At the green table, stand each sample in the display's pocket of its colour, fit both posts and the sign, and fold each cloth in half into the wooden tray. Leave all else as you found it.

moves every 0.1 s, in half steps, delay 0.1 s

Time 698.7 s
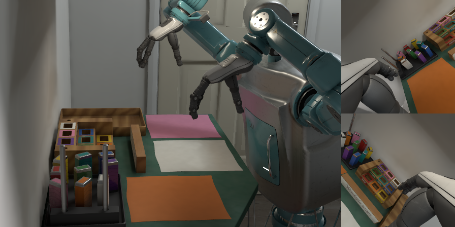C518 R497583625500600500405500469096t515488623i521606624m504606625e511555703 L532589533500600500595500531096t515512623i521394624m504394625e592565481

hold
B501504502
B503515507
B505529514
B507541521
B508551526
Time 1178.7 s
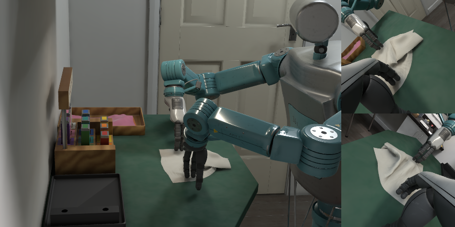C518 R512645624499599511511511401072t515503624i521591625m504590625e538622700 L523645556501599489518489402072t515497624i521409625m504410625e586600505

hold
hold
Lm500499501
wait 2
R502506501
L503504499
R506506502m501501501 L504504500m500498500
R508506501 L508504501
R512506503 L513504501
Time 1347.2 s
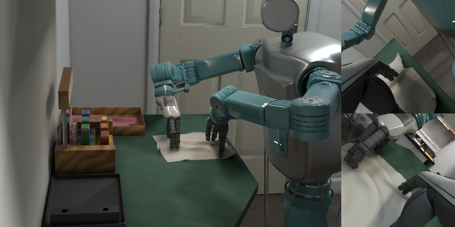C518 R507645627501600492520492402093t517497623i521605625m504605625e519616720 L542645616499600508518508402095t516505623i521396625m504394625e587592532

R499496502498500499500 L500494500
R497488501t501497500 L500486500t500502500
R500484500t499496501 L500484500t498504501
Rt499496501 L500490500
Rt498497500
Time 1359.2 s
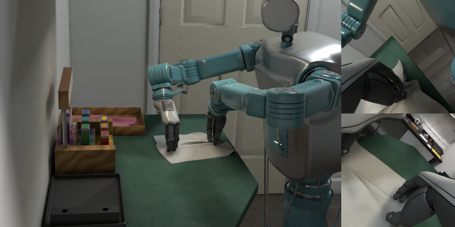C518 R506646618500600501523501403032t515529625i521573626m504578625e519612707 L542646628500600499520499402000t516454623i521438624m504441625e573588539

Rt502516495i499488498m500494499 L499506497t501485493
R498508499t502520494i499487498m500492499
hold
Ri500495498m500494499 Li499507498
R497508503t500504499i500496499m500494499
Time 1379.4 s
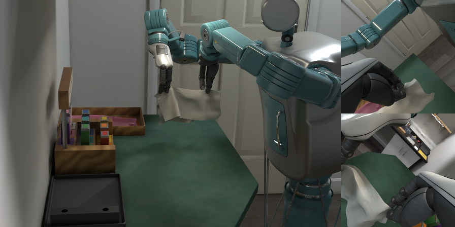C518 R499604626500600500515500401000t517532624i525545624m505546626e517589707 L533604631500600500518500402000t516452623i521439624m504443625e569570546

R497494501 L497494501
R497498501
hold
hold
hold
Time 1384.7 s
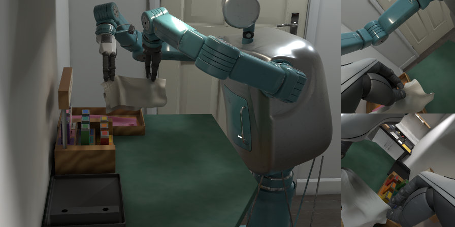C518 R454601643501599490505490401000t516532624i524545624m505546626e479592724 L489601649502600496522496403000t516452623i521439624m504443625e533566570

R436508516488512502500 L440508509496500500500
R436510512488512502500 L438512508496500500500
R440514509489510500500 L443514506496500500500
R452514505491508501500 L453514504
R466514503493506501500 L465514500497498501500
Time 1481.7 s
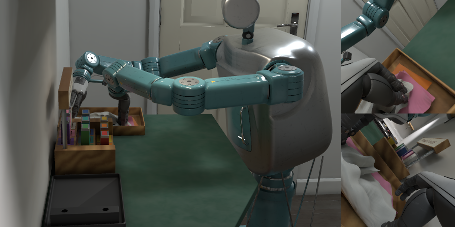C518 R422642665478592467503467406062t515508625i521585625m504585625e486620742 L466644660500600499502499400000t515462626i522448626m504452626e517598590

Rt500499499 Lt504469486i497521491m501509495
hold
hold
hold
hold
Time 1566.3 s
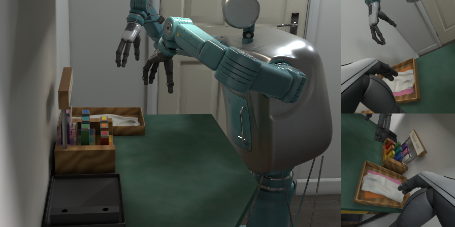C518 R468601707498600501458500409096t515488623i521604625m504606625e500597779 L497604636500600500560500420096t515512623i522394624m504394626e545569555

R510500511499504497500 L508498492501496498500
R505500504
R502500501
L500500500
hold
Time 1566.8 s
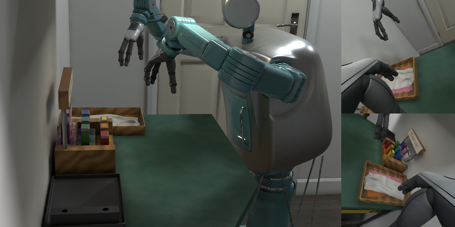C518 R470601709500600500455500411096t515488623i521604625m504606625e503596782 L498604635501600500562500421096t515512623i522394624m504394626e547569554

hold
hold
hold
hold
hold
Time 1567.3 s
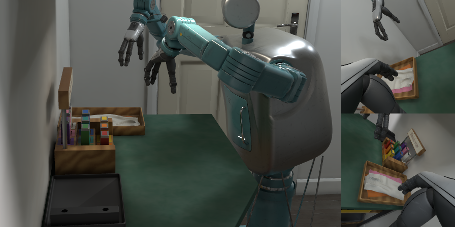C518 R470601709500600500455500411096t515488623i521604625m504606625e503596782 L498604635501600500562500421096t515512623i522394624m504394626e547569554

hold
hold
hold
hold
hold
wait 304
done
